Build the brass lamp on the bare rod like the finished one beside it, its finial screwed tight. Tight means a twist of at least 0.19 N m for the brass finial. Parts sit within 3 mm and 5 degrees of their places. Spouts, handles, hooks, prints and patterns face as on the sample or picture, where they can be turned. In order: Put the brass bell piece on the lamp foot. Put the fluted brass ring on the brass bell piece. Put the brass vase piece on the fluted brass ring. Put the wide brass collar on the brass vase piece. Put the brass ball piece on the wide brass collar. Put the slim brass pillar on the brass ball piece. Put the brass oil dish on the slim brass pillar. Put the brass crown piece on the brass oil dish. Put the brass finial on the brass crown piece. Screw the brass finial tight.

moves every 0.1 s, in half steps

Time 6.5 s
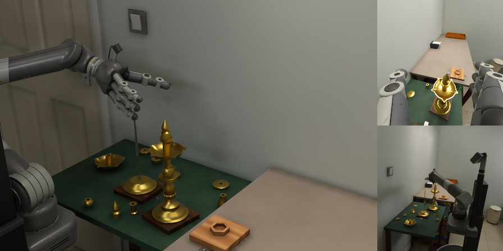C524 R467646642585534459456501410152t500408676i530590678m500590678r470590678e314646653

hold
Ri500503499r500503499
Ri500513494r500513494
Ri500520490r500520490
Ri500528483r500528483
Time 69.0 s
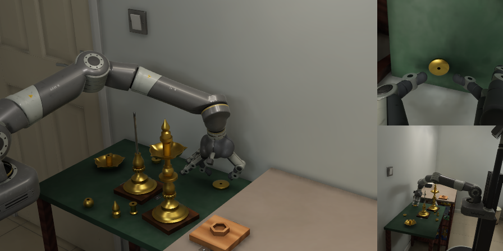C524 R520735676506597523407497536057t500459665i530623658m500539667r470622659e424632656

R500502500500500500500r500504496
R500500500
Rr500504496
hold
Rr500504496
R500500500
R502506501
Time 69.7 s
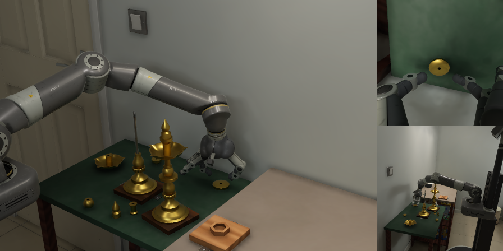C524 R520735676506597523407497536057t500459665i530625657m500539667r470622659e424632656

R502514501
R503524502
R502532504e505530504
R502530504
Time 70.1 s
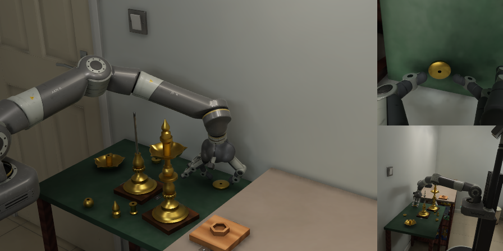C524 R521740677506597523407497536057t500459665i530625657m500539667r470622659e425636656

R502522504t500502497m500497495r500503497
R500514500t500505493m500496493
R500510500m500496494
Rt500503495m500496497r500503497
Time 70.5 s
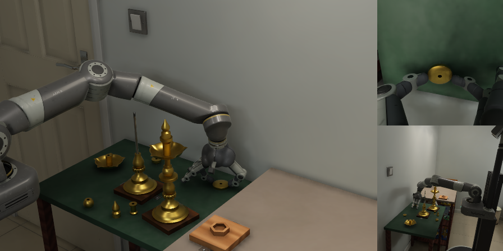C524 R521743677506597523407497536048t500463660i530625657m500534661r470621660e426639656

Rt500501499m500496499
Rt500496505m500499500
Rt500502504i500497503m500491496r500502498
Rt500511500i500493506m500482492r500499501
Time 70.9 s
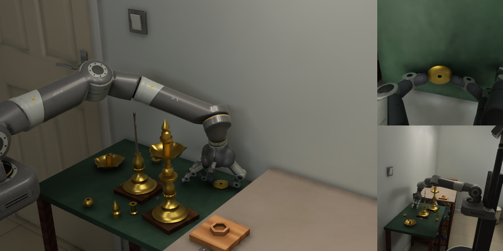C524 R521744677506597523407498536047t500462661i530624657m500532660r470620661e426639656

Rt500519495i500493506m500475488r500495504
Ri500492506r500493505
Rt500518491i500492506m500473488r500492506
Rt500518490i500492506r500492505
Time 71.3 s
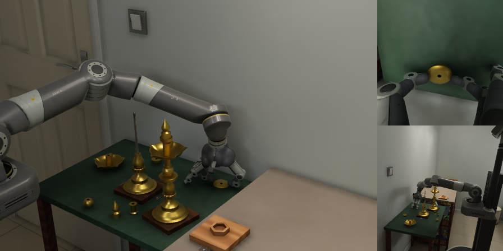C524 R521743677507597523407498536046t500463662i530615665m500532660r470613667e425639656

R498502499i500492505r500492505
R498498499i500492505r500494504
R501496498i500492505r500493504
R503494500i500492505
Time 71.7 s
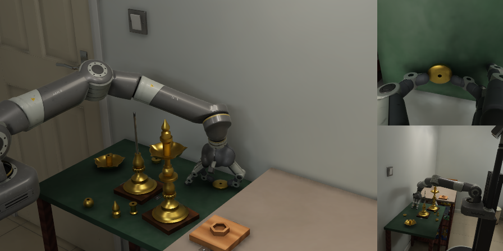C524 R521743677506597523407497536045t500464661i530610668m500533661r470605672e426638656

R500488500i500492505r500497502
R497482500i500492505r500497501
R494466501i500493504
R489450502498502499500
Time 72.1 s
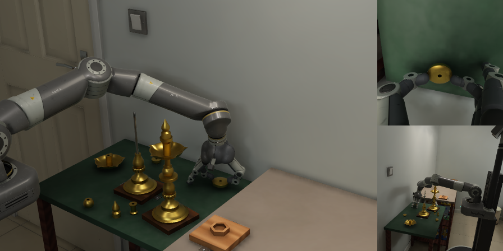C524 R521739677506597523407497536045t500464661i530601674m500533661r470599675e424635656

R473434503500504500500m500473488r500497501
R459424505500506500500i500498501r500496502
R449418505500508500500
R443416508499510502500
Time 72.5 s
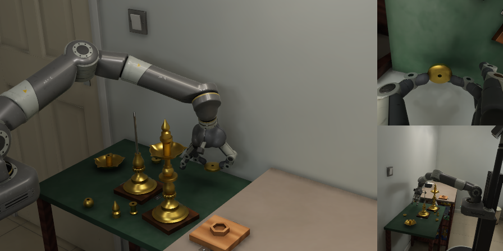C524 R513723678508597523409498541045t500464661i530598675m500532661r470596676e414622660

R441414506499510502500
R442412505499510502500
R444412502499508502500e435442505
R446412503499508502500
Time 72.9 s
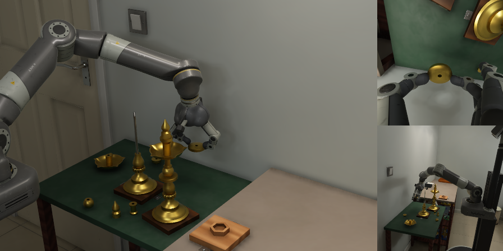C524 R500704679509597522412498547045t500464661i530598675m500533661r470595677e399607662

R447412501499508502500
R447412498499508502500
R444412496499508502500
R442414495499508502500
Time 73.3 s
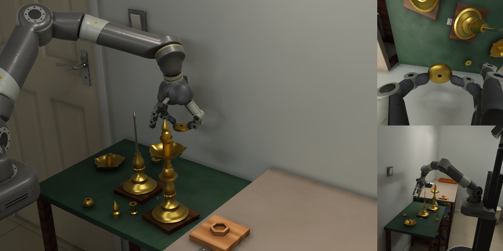C524 R488685679510597522415497553045t500464661i530598675m500533661r470595677e385594660

R438418494499508502500
R433424491499508502500e424458479
R425432490499508502500e418462477
R418442490499508502500
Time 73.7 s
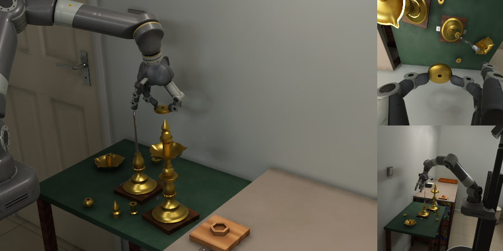C524 R473669677512597521419497558045t500464661i530598675m500533661r470595677e368584654

R418458487499508502500
R423474486497506500500
R438488490497504500500
R455496494500504500500
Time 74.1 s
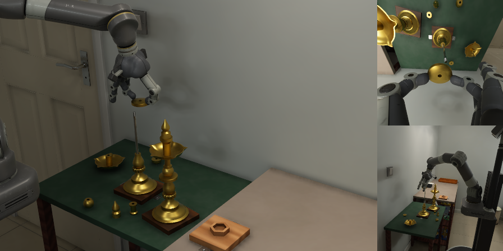C524 R456662674513597520422498562045t500464661i530598675m500533661r470595677e351579648

R471502496
R484504498t500518490i500499500m500474489
R494502498499500502500
hold
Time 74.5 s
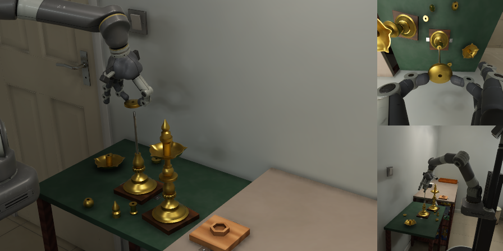C524 R452663673513597520423498563045t500465660i530597676m500533662r470595677e347578647

Ri500498501m500472487
hold
hold
R500506500500500503500
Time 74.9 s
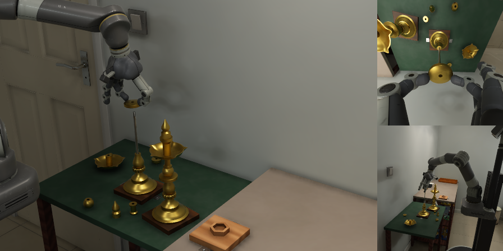C524 R452663673513597520422497563045t500465660i530595676m500534662r470595677e347578647

R501514498502500504500
R504520498
R503524500502500501500
R500522500
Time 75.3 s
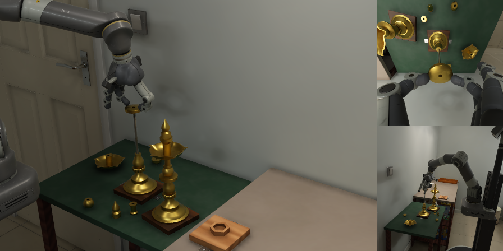C524 R452668673511597521423495563045t500465660i530595676m500534662r470595677e349579648

R500520500
R500526497504500498500
R500538497509500494500
R498550499511502491500
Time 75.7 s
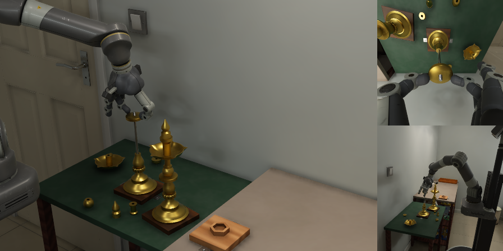C524 R452676673513596525422494563045t500465660i530595676m500534662r470595677e349580649

R497556498514502488500
R497560498515500486500e491510509
R498560499514500488500e501512513
R498560499509502491500e510516517
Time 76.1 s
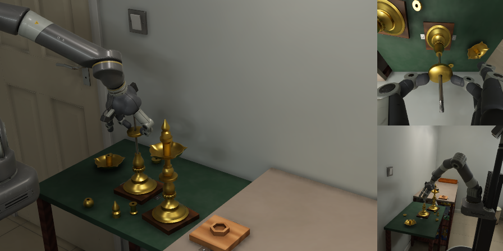C524 R452690673522591535422494563045t500465660i530595676m500533662r470595677e349582652

R500560500e516520522
R500560500500500500500e521524525
R500556500e521526525
R500542500
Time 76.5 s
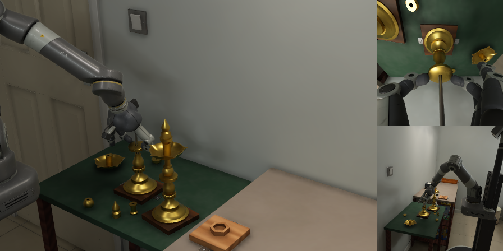C524 R452703673522591535423495563045t500465660i530595676m500533662r470595677e353587657

R500530500
R500518500
R500510500
R500504500
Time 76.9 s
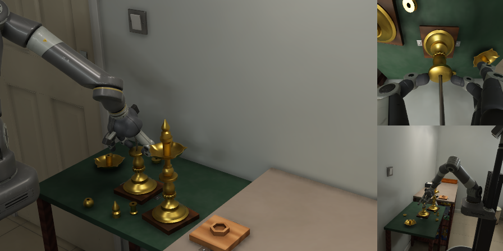C524 R452706673523591536423495563045t500465660i530595676m500534662r470595677e355589659

hold
hold
Rt500511497i500501499m500475492r500501499
Rt500501507i500509495m500495507r500509495
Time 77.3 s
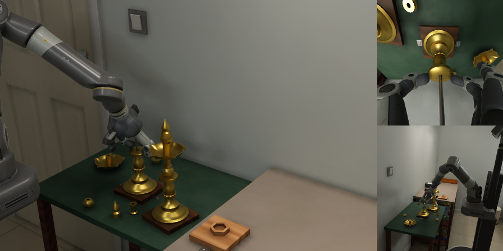C524 R452706673522591535423495563045t500464660i530595676m500533663r470595676e355589659

Rt500474519i500517491m500522518r500517491
Rt500455518i500517490m500551515r500523486
Rt500448508i500516489m500555506r500519487
Rt500464499i500513490m500535498r500512490
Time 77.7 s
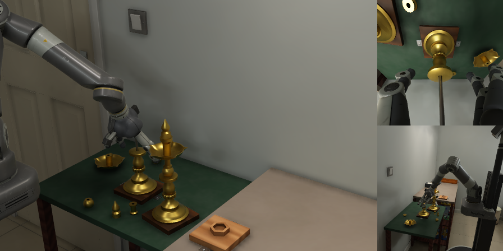C524 R452707673522591535423495563140t500419679i530616664m500583680r470619662e355589659

Ri500511491r500508493
Rt500493498
Rt500497499
R496498495t500507499m500492500
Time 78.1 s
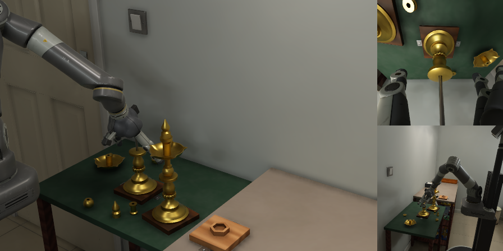C524 R452706673522591535423495563152t500408676i530624657m500590678r470625657e355589659

R491494489t500512500m500488500
R482490477500494500500m500489499
R473490463500484500500t500509499m500490499
R469496455500476500500t500508499m500489499e499482487
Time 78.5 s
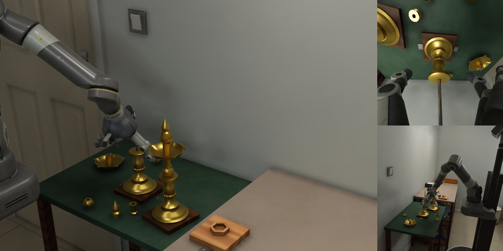C524 R447705667520591537418495556130t500421676i530624657m500574678r470625657e354586656

R470502456498472499500t500507499m500488500
R471508464498468499500t500507499m500488500
R475510470500466500500t500507500m500487500
R477512474499466502500t500508500m500487500
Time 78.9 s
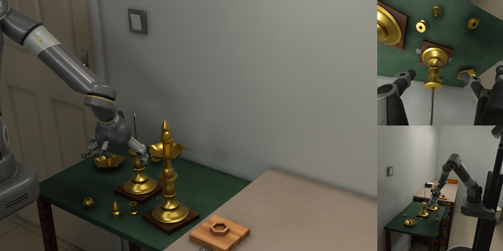C524 R441706659511591541406496534106t500429676i530624657m500559678r470625657e358584655

R476514478497466500500t500508500m500487500
R474516481497466500500t500509500m500488500e520510510
R473516483498466499500t500509500m500488500e519512511
R472518484500466500500t500510500m500488500e519512511
